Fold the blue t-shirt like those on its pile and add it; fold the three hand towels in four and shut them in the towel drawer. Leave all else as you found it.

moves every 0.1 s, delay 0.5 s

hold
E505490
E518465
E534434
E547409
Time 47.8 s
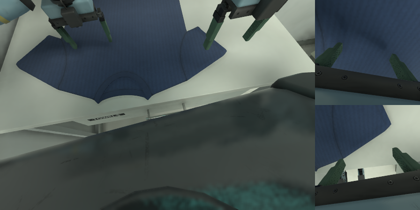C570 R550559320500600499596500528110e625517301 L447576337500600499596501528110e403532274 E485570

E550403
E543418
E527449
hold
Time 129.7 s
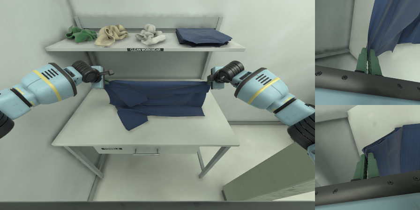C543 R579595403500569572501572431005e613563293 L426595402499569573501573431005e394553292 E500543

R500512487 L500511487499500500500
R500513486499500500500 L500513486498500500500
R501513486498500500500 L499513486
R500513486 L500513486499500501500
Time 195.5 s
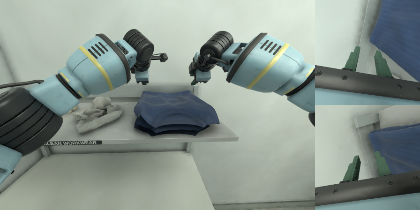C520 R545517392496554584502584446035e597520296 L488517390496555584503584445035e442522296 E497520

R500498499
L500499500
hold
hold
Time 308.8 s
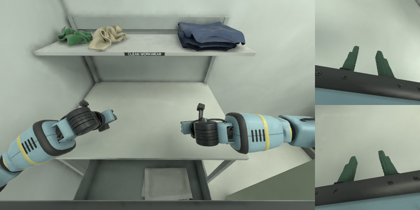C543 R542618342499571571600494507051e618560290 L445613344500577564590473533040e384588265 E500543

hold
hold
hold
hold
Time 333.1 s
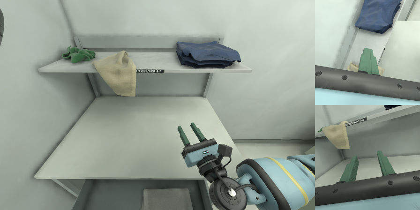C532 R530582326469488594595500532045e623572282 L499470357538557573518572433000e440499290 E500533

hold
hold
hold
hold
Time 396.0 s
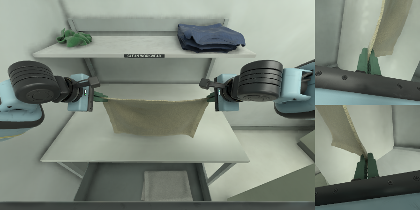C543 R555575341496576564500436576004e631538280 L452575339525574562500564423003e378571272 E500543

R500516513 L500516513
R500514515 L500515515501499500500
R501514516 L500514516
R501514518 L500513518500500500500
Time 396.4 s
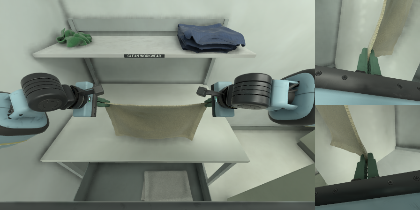C543 R555582342496577564499436577004e631541280 L452582341526574562500564423003e378574271 E500543

R500513519e493502507 L500513519
R500513519 L499513520
R500512519 L499513519
R500514519 L500513518
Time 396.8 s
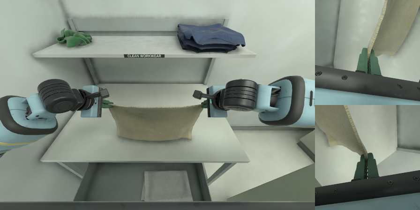C543 R555590349496577564499436577004e629546283 L452590347525574563501565424003e380578271 E500543

R501513518 L500513518
R501513517 L500513517
R500513516 L500513516
R500513516 L500513516
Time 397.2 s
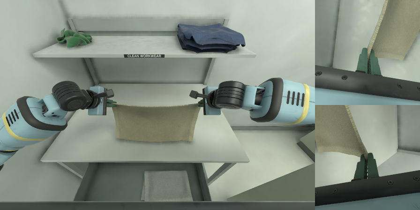C543 R555595356496576564499436576004e627547285 L451595355525574563501564424003e383580273 E500543

R500513515 L500513515
R501512514 L500512514
R500511513 L500511513
R500510512 L499510513
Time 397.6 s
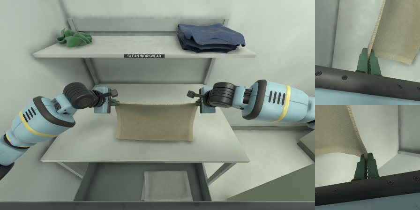C543 R555602365496577564499436577004e623551289 L451602364525574562501564423003e387583276 E500543

R500509511 L500510512
R501509510 L500509510
R501509510 L500508509
R500508509 L500507508
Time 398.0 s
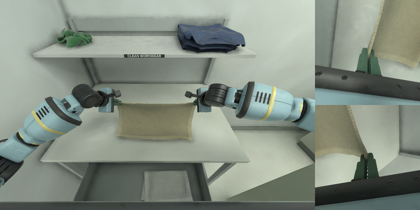C543 R555608372496577564499436577004e619553291 L451607370525574562501564423003e391584278 E500543

R500506507 L499507507
R500505506 L499506506
R501504505 L500504505
R500503503 L500503504
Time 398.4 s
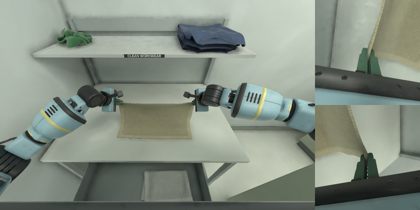C543 R555612377495577564499436577004e617556293 L451612375525574563501565424003e394585280 E500543

R500502501
hold
hold
hold
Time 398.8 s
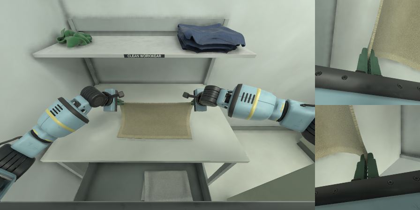C543 R555615380495576564499436577004e615557294 L451615379525574563501565424003e395586281 E500543

hold
hold
hold
L500500500
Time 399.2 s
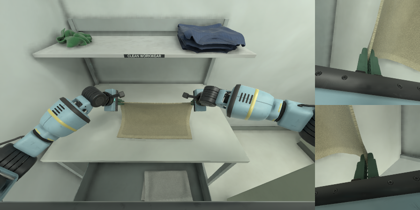C543 R555615380495576564499436577004e614557294 L451615379525574563501565424003e396586281 E500543

L500501499
R500502498 L500502498
R499503496e500498500 L499503496
R499505494 L499504495
R498505492501500499500 L498506494501501500500
R498508490 L498508492
R498508490501501500500 L498508491
R498509489 L498509490501500500500
R498511488 L498511489
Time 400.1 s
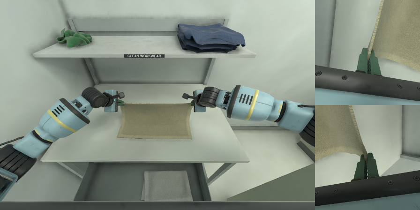C543 R554616379496576564499435576004e615557294 L451616378525574563501565424003e395587280 E500543

R498512486501501500500 L498512488501501500500
R498512486 L498512487
R498514485501500500500 L498513487501500500500
R499514485501500500500 L499514487
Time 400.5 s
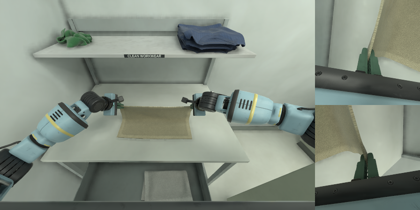C543 R554619376496576565499435576004e616559293 L450619375526573563500565424003e393588277 E500543

R499515485501500500500 L499515486501501501500
R499515486501500500500 L499516486501501501500
R498516485501500500500 L498516486501500500500
R498516486e501508497 L498516486501500500500
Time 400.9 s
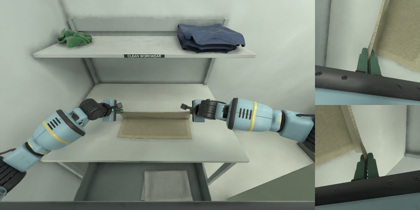C543 R553625369497575566500433575004e618563290 L449625369526572564500567425003e390591271 E500543

R499516486501500500500e501507497 L499515487
R500515487 L499515487501500500500
R500515487501500500500 L500514488
R499515487 L499515488501500500500
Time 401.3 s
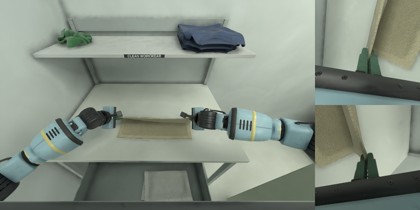C543 R552632362497574568500432574004e619568288 L449632363526571565499568426003e387594265 E500543

R499513489501500500500 L499514489
R500512491 L499513490501501500500
R500512491501501500500 L500511491
R500510492 L500510492501500501500
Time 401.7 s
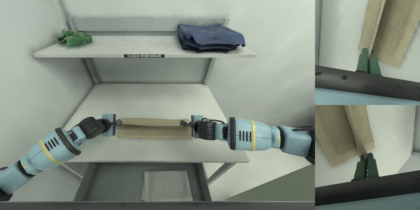C543 R552638356497573569500431573004e620571286 L448638357526570566500569427003e386596260 E500543

R500509493 L501509493
R501507495 L501507494
R501506496501500499500 L500505496
R500504497 L499504498
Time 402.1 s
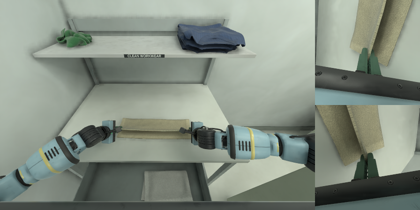C543 R552644351497572570501430572004e620575284 L448644352527569567499570428003e385598256 E500543

hold
L500501499
hold
hold
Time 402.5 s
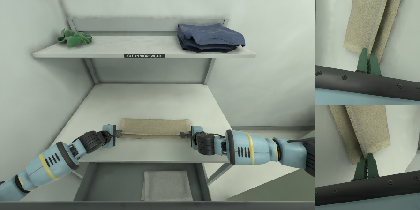C543 R552648349498571570501430571004e620577283 L449648349526569568499570429003e385600253 E500543

R500498499500500500512 L500498499501500500513
R500497498500500500524 L500496498500500500525
R500496498 L499496498500500500500
R500497497 L500496498
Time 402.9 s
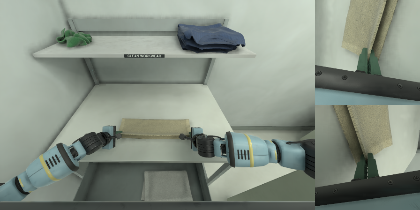C543 R552649348498571571500429571004e619578283 L448649349526569568499570429003e385600253 E500543

R500497497 L501498497
R500498497 L500498497
R500499495 L500499495
R500499493 L500499493
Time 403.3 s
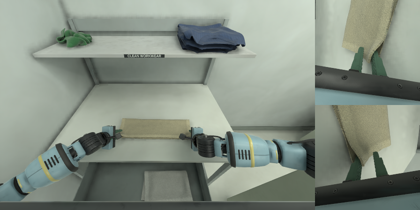C543 R552648348498571571500429571028e620577283 L448647348526569568499571429026e385600253 E500543

R500498491 L500498491
R500498489e504497498 L500497489
R500496488 L500496489
R500493490 L500494489
